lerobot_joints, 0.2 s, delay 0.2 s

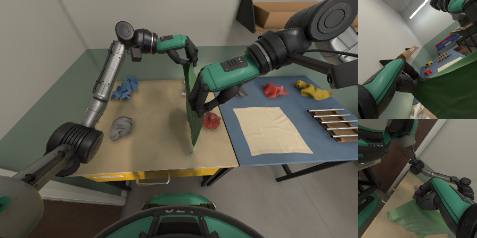R joints 65 58 -43 130 114 -72 -28, 321 -61 1076, -3 21 -98, -9 97 21, 0, tips 13 54 119, 21 54 125, 3 56 126, -13 48 122, -28 50 110. L joints 55 13 -24 86 86 -72 -43, 550 -45 1073, 9 -59 -81, -14 79 -59, 0, tips 11 -48 121, 17 -58 126, 4 -57 126, -12 -49 122, -28 -51 109. Torso joints 254. Base. Head 0 46. Camera 128 0 1300, 61 0 -79, 0 -100 0
{"right_j1.pos": 65.4, "right_j2.pos": 58.1, "right_j3.pos": -42.5, "right_j4.pos": 130.2, "right_j5.pos": 114.1, "right_j6.pos": -72.1, "right_j7.pos": -28.1, "right_grip.pos": 0, "right_thumb_x.pos": 12.5, "right_thumb_y.pos": 53.9, "right_thumb_z.pos": 119.2, "right_index_x.pos": 20.9, "right_index_y.pos": 53.9, "right_index_z.pos": 125.4, "right_middle_x.pos": 3.1, "right_middle_y.pos": 56.2, "right_middle_z.pos": 126.1, "right_ring_x.pos": -12.7, "right_ring_y.pos": 48.4, "right_ring_z.pos": 121.7, "right_little_x.pos": -27.8, "right_little_y.pos": 50.5, "right_little_z.pos": 109.5, "left_j1.pos": 54.7, "left_j2.pos": 12.7, "left_j3.pos": -24.3, "left_j4.pos": 85.8, "left_j5.pos": 86.0, "left_j6.pos": -71.9, "left_j7.pos": -43.0, "left_grip.pos": 0, "left_thumb_x.pos": 10.5, "left_thumb_y.pos": -47.6, "left_thumb_z.pos": 121.0, "left_index_x.pos": 16.7, "left_index_y.pos": -57.8, "left_index_z.pos": 126.0, "left_middle_x.pos": 3.6, "left_middle_y.pos": -57.0, "left_middle_z.pos": 125.8, "left_ring_x.pos": -12.5, "left_ring_y.pos": -49.2, "left_ring_z.pos": 121.6, "left_little_x.pos": -27.9, "left_little_y.pos": -51.4, "left_little_z.pos": 109.2, "t1.pos": 254.4, "forward.pos": 0.0, "left.pos": 0.0, "turn_left.pos": 0.0, "pan.pos": 0.0, "tilt.pos": 46.0}

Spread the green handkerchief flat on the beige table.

{"right_j1.pos": 63.3, "right_j2.pos": 60.7, "right_j3.pos": -42.4, "right_j4.pos": 131.1, "right_j5.pos": 113.5, "right_j6.pos": -72.3, "right_j7.pos": -30.4, "right_grip.pos": 0, "right_thumb_x.pos": 18.2, "right_thumb_y.pos": 68.5, "right_thumb_z.pos": 110.8, "right_index_x.pos": 19.6, "right_index_y.pos": 37.8, "right_index_z.pos": 118.3, "right_middle_x.pos": 4.5, "right_middle_y.pos": 46.9, "right_middle_z.pos": 121.3, "right_ring_x.pos": -12.7, "right_ring_y.pos": 48.3, "right_ring_z.pos": 121.8, "right_little_x.pos": -27.8, "right_little_y.pos": 50.4, "right_little_z.pos": 109.5, "left_j1.pos": 53.9, "left_j2.pos": 11.7, "left_j3.pos": -25.2, "left_j4.pos": 85.1, "left_j5.pos": 85.2, "left_j6.pos": -70.6, "left_j7.pos": -44.0, "left_grip.pos": 0, "left_thumb_x.pos": 18.0, "left_thumb_y.pos": -68.7, "left_thumb_z.pos": 110.5, "left_index_x.pos": 19.3, "left_index_y.pos": -37.6, "left_index_z.pos": 117.9, "left_middle_x.pos": 4.5, "left_middle_y.pos": -47.2, "left_middle_z.pos": 120.9, "left_ring_x.pos": -12.5, "left_ring_y.pos": -49.2, "left_ring_z.pos": 121.6, "left_little_x.pos": -27.8, "left_little_y.pos": -51.4, "left_little_z.pos": 109.2, "t1.pos": 254.4, "forward.pos": 0.1, "left.pos": 0.0, "turn_left.pos": 0.0, "pan.pos": 0.0, "tilt.pos": 46.0}
